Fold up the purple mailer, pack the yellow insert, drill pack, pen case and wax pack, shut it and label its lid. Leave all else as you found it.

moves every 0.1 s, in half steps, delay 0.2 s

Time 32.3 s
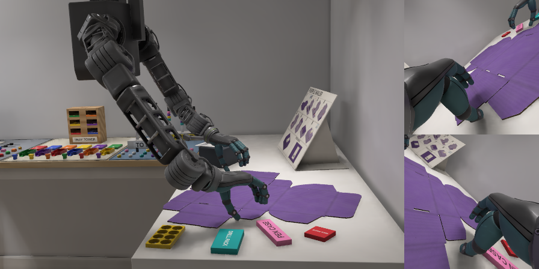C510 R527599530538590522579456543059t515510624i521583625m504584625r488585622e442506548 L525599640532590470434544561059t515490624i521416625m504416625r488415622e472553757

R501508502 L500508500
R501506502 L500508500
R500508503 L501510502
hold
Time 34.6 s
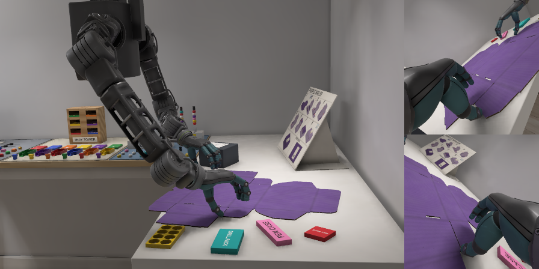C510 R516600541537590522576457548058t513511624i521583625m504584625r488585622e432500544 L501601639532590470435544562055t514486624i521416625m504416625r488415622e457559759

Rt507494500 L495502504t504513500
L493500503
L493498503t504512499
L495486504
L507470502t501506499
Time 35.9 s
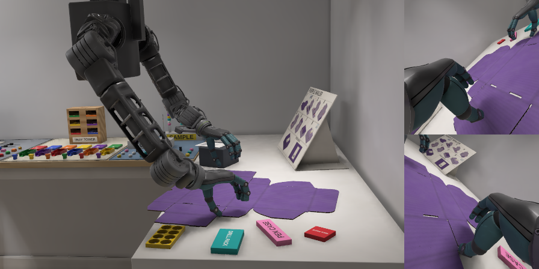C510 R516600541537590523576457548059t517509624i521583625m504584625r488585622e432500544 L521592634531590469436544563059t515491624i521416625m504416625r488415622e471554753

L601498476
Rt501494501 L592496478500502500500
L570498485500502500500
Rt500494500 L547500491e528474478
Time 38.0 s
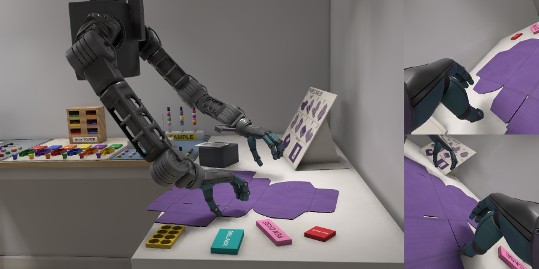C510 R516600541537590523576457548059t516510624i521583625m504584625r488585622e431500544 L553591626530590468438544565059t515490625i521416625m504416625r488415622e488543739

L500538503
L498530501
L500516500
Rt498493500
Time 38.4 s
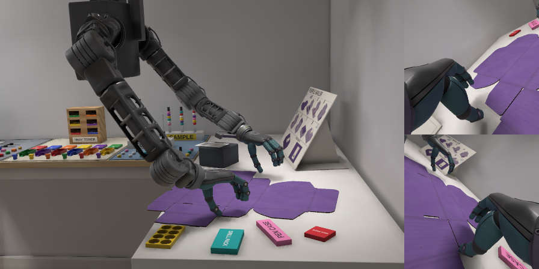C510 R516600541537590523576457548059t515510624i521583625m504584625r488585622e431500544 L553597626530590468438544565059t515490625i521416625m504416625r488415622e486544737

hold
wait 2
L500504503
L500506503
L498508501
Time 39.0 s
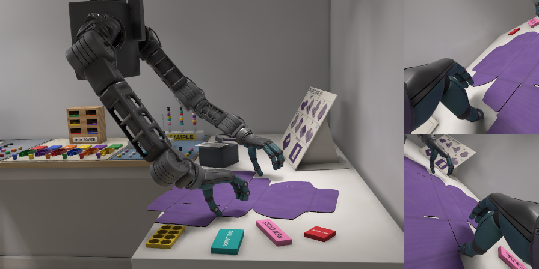C510 R516600541537590523577457548059t515510624i521583625m504584625r488585622e431500544 L553600626530590468438544565059t515490625i521416625m504416625r488415622e485545736

Rt497493500 L498508501
hold
Lt501500500
hold
Rt497494500
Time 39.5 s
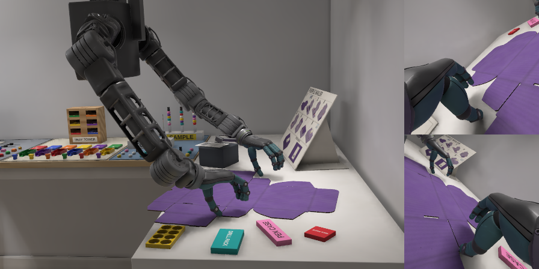C510 R516600541537590523577457548059t515510624i521583625m504584625r488585622e431500544 L553600626530590468438544565059t514490624i521416625m504416625r488415622e485545736

Lt502501500
R491508502502504499500 L480508501
R483506504500510497500 L446508497
R471504508500512497500 L417508502499498498500
R462506513500508500500t500493500 L411508517500496500500t502504500
R462506520t502493500 L421508530500494500500t502505500
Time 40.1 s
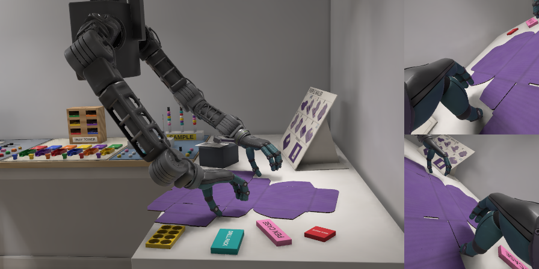C510 R516600542538590522578456545058t513510625i521583625m504584625r488585622e430499544 L550601626530590469438544565056t515488624i521416625m504416625r488415622e483547737

R466506525t504494500 L431508535t502507501
R467508526t505494500 L433508535498496501500
R472508525502502499500t506495500 L438510534t502508500
R474508526t507495500 L442510533500496500500t502510500
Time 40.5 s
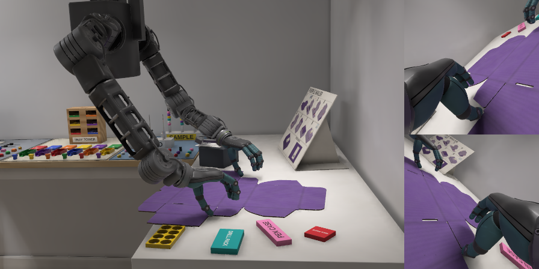C510 R509600544539590520579457543060t510508624i521583625m504584625r488585622e424496543 L534601630531590469436544564055t515486624i521416625m504416625r488415622e472554744

R477508526t508496500 L447510532t502511500
R480506526t508497500 L451510532501496502500t502512500
R486506527t508496500 L455510531501496502500
R492506525t507497500 L463510527t501513500
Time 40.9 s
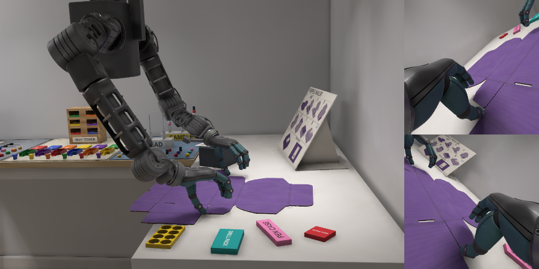C510 R505600548539590520579456542060t512508624i521583625m504584625r488585622e421494542 L524601635532590469435544562055t515486624i521416625m504416625r488415622e464557751

R492506519501502502500 L472510522500498500500
R494508515t505499500 L483512517t500514499
L489512512
Lt500514499
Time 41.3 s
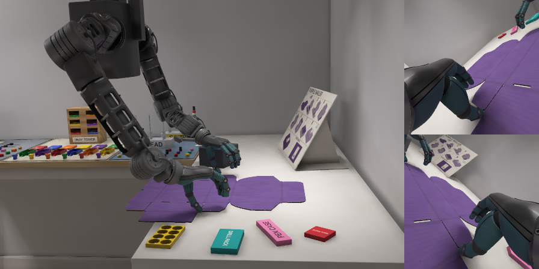C510 R504600551539590519580457542061t516507624i521583625m504584625r488585622e419493542 L517601640532590470434544561056t516487625i521416625m504416625r488415622e459559756

R498506507t504500501
Lt500514500
Rt503498501i500502500m500502500r500502500 Lt499505501i500506500m500506500r500506500
R499504506 L496510508t499494500i500512500m500512500r500512500
R501498502i500502500 L500506510t500491500i500512500m500512500r500512500
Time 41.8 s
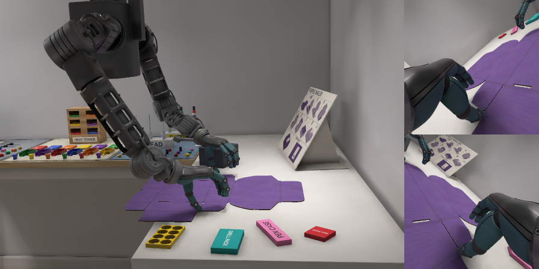C510 R504600552538590519580457542061t516508625i521583625m504584625r488585622e419493542 L516601640532590470434544561058t516489624i521416625m504416625r488415622e458559757

R503484498t502498500 L507490509t500491500i500512500m500512500r500512500
R502470496 L512474506t499490500i500512500m500512500r500512500
R485460504502504496500t499501499 L509462493503506500500t499490500i500508500m500511500r500511500
R459464520502506496500t497502499 L504466479504512502500t500489500i500506500m500506500r500506500
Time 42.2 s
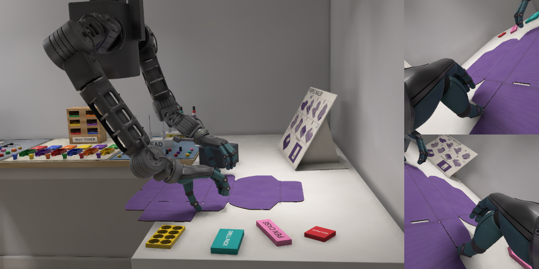C510 R504599552538590520580457542064t518506625i521586625m504586625r488586622e419492542 L516601642532590470434543561036t516481625i521430626m504430626r488429622e458559757

R429478539502510496500 L500476462508522504500t500496499i500504499m500502499r500503500
R409494552502512496500 L496494447509528505500t502484494i499512496m500506497e573472473
R395506558503514495500 L496506437512534506500t500497499i500503499m500502499
R394508559502514493500 L495512433512536506500t501487496i500506498m500504499
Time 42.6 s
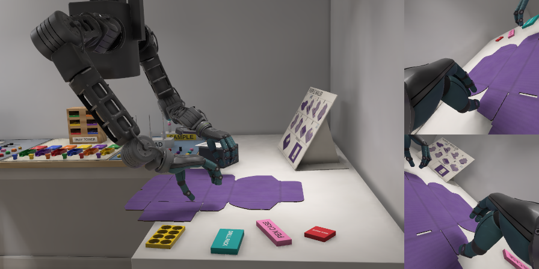C510 R497592555541589519580455538063t516508624i521586625m504586625r488586622e411486542 L517594638529591471438541567014t515469624i521440625m504440625r488439622e465556757

R394508559502514493500 L493512431513536507500t502481492i500509496m500505498
R392508561501514494500 L495512430512536508500t499505503i500495502m500497502
R394508559502512496500 L495512430512536508500t499508504i500496502m500497502
R395508561502512496500 L495512433513536507500t499510504i500495502m500495502
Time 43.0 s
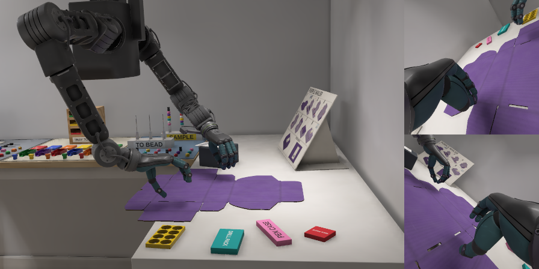C510 R476593567546587516582451529063t515508624i521586625m504586625r488586622e403480543 L516596625518595473454532583000t516456620i521447623m504445623r488440622e481549747

R400508557502512493500 L493512434513534507500t500504501
R406508555502512493500 L496514437511532507500
R426506542502510496500 L496520447508528507500e513458420
R451504529502506499500 L496522460507522505500e492484435
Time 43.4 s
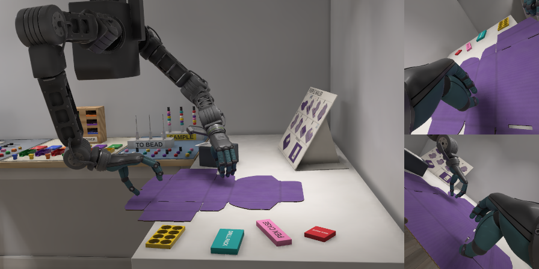C510 R455594579551585512582447521063t515508624i521586625m504586625r488586622e403481543 L515599612508597479475523594009t515465624i521441625m504441625r488440622e494536732

R476502514 L494526477e480504459
L497524490501504502500e480510478
L500520500e485510491
L497522502
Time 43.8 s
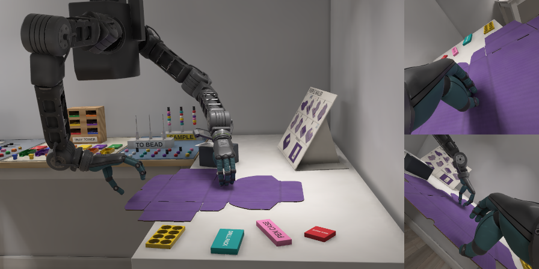C510 R444595585553584510582446516063t515508624i521586625m504586625r488586622e405485542 L514603603502598482489518598010t515465624i521441626m504440625r488440622e494531718

L497522502
hold
L497522502500500500500t498500501
hold
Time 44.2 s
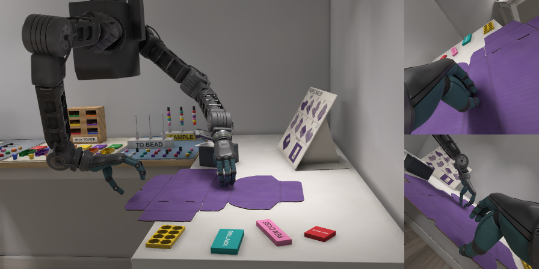C510 R444595585553584511582446516063t515508624i521586625m504586625r488586622e406485542 L514603602502598483489517598010t516466624i521441626m504440625r488440622e493531717

hold
Lt498499500
L497524505
hold
R496500498
Lt498499500
hold
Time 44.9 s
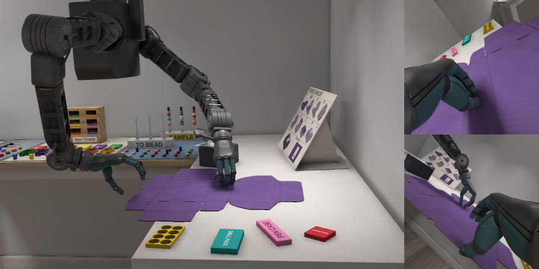C510 R444595585553584511582446516063t515508624i521586625m504586625r488586622e406485542 L514603602501599483489517598011t515466625i521441626m504440625r488440622e493531717

hold
R500512503
R505528506
R517542509
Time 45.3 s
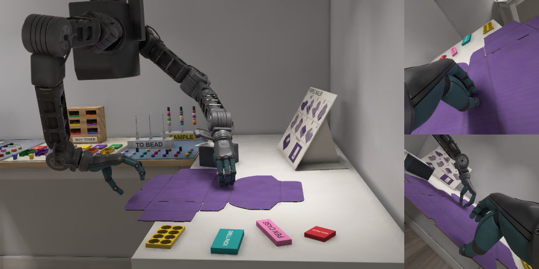C510 R444595585553584511582446516063t515508624i521586625m504586625r488586622e406485542 L514603602501599483489517598010t515466625i521441626m504440625r488440622e493531717

R527544509
R535522502499502498500 Lt498499500
R536492497500502497500
R531454493500500497500
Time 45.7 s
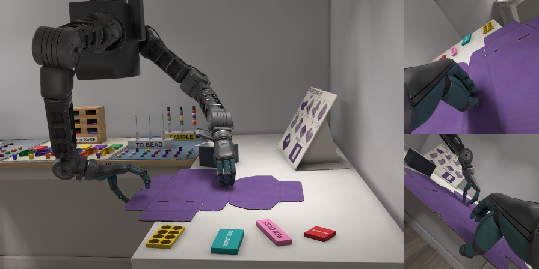C510 R448603587553584511582445516063t515508624i521586625m504586625r488586622e411493543 L514603602501599483489517598010t515466625i521441626m504440625r488440622e493531717

R522428495501500494500
R519412495501500492500e460422501 Lt498500500e493508498
R522410495502500490500
R531410493502498493500t500504501 Lt499501500
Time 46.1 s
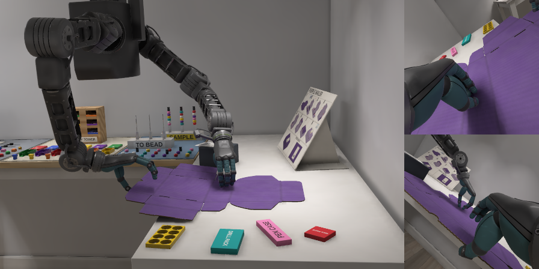C510 R454593586556582510581443516066t515505624i521586625m504586625r488586622e407487542 L514603602501599483489517598009t514465624i521441626m504440625r488440622e493531717

R538412493502500490500t500505501
R545416492502500490500
R549420491502500490500t500506501 Lt500502501
R557424491501500492500 Lt500503501
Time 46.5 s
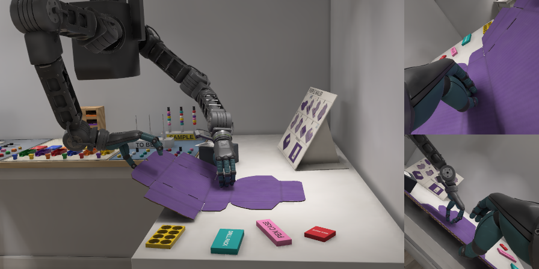C510 R460575585561579511577438515065t515506624i521586625m504586625r488586622e400471544 L514603602501599483489517598009t514464623i521441626m504440625r488440622e493531717

R558430489501500492500 Lt500503502
R552446492502500493500t499504500 Lt500504502
R538462493502500493500
R506494498500500497500t500503499 Lt501504501
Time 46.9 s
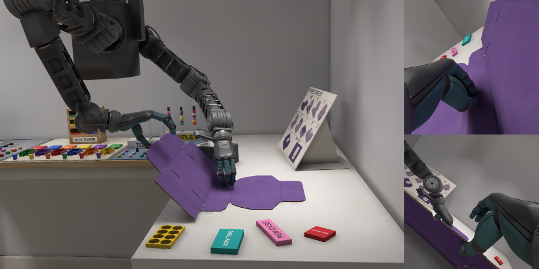C510 R471560583565575512574434515063t515508625i521586625m504586625r488586622e395460548 L514603602502598483489517598008t514464624i521441626m504440625r488440622e493531717

R474524503500500503500 Lt501505501
R445556508498500507500
R432574511498500510500
R435584511499500508500t500501500 Lt501505502
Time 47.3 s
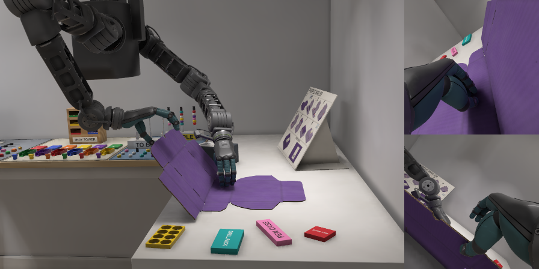C510 R473559583565575513573433514061t515509624i521586625m504586625r488587622e394459548 L514603602502598483489517598009t515464624i521441626m504440625r488440622e493531717

R443582509499500508500
R459566507499500508500t499500500 Lt501506502
R472544507t500499500
R485522504
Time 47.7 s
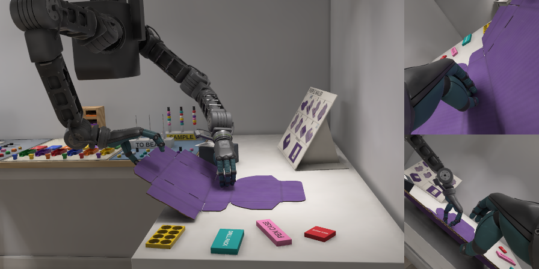C510 R461575585561578512577437515061t515510624i521586625m504586625r488587622e400470544 L514603602502598483489517598009t515464624i521441626m504440625r488440622e493531717

R493508501t500498500 Lt500507502
R499500498498500501500
R499500498
hold
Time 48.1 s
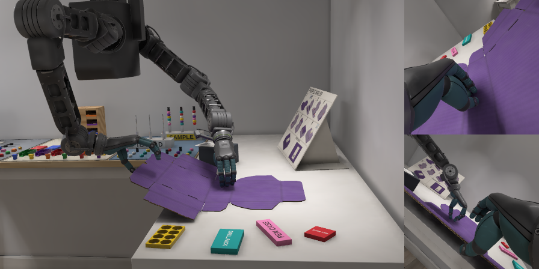C510 R457581586560579512578439515062t515508624i521586625m504586625r488587622e402475543 L514603602502598483489518598009t515465624i521441626m504440625r488440622e493531717

L493518508t501507502
L493510508
L485494510t501508502
L470476511
L448464508
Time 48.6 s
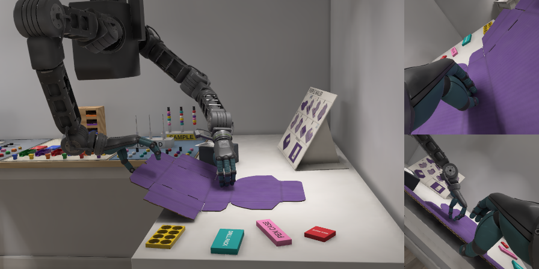C510 R457581585559580511578440515063t515508624i521586625m504586625r488587622e402474543 L514603602502598483489517598009t514464624i521441626m504440625r488440622e493532717

R500502500 L428464506t500497499
R498510501500502500500 L414478505t500494498
R495522504500504503500 L413496506
R495536504500506503500 L428514503
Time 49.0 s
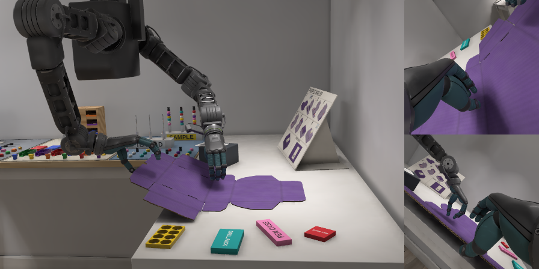C510 R457581585559580511578440515063t515507624i521586625m504586625r488587622e402474543 L505597604502598483489517598016t516471626i521441626m504440625r488440622e493534723

R494548505500508503500 L450528502t499499500
R495556507500510503500 L473536498
R493560508498510504500 L487538500t501500500
R493558508498510504500 L494538499
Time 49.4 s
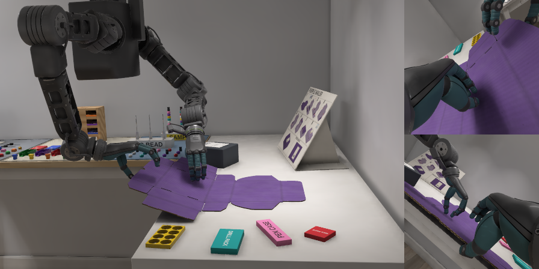C510 R456587586558581509580441512064t515507624i521586625m504586625r488587622e405481542 L491598604502598483489517598010t514466624i521441626m504440625r488440622e489539725

R495556507501510504500t502505501 L500536500500500500500t505499500
R497546505500510503500t502506501 L500532500
R498532504500508503500t503508501 L501528502t506500501
R497518502t503508500
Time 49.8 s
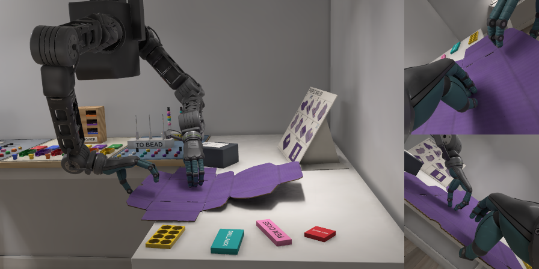C510 R455599587557582505582443507068t513503624i521586625m504586625r488587622e410494543 L489603604502598483489517598010t512466624i521441626m504440625r488440622e486541724

Rt502506500 Lt506499501
hold
hold
R500490500t500501500 L496530501t506499501
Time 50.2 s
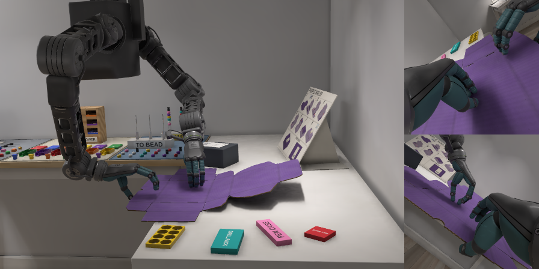C510 R454604588556583503583444504061t516510624i521586625m504586625r488587622e412499543 L490603604502598483489517598010t514466624i521441626m504440625r488440622e487541724

R502480503
R505466503t500501500
R511454504
R518446501t501503500
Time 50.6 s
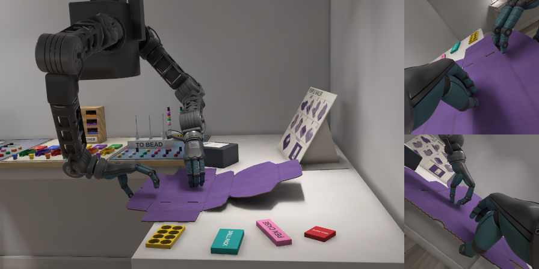C510 R455602588556583503583444504063t515508624i521586625m504586625r488587622e412497543 L490603604502599483490517598010t514466625i521441626m504440625r488440622e487541724

R524444498 Lt507499500
R535448495
R543456493t502506500
R551470490
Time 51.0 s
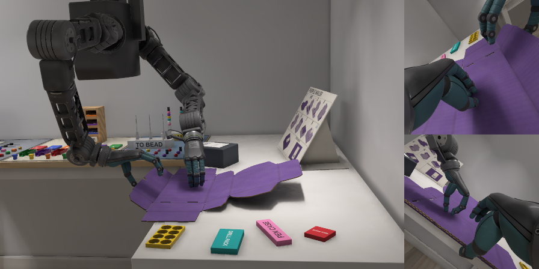C510 R459592588556583503583444504066t514505624i521586625m504586625r488587622e408488542 L490603604502599483490517598010t514466625i521441626m504440625r488440622e487541724

R555480489t501509501
R560494488t501510501 Lt507499500
R555504489t500511501
R537508491t500510500 Lt508499500
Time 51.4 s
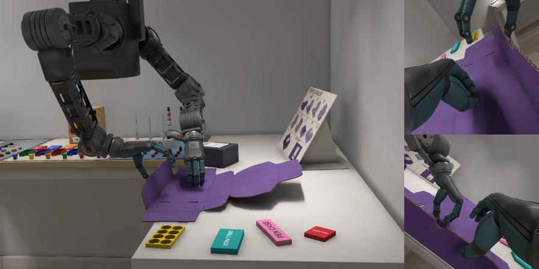C510 R469586587556583503583444504067t516504624i521586625m504586625r488587622e406482542 L490603604502599483490517598010t514466624i521441626m504440625r488440622e487541724

R512506493
R477500493t499509500
R447496494
R421500491e481484502 Lt507500501e490508498
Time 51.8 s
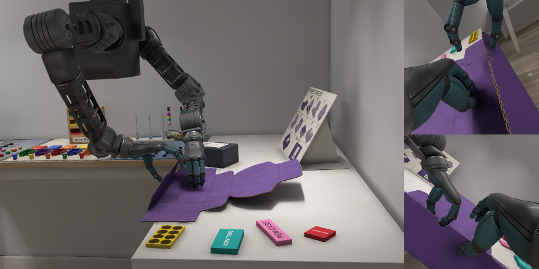C510 R475587586556583503583444504063t516508625i521586625m504586625r488587622e407483542 L490603604502599483490517598009t515465624i521441626m504440625r488440622e487541724

R418500484 Lt506502502
R432486463t499502499
R452468443498498501500t499500499 Lt506505502
R481456431497494500500t499498500 Lt505506502
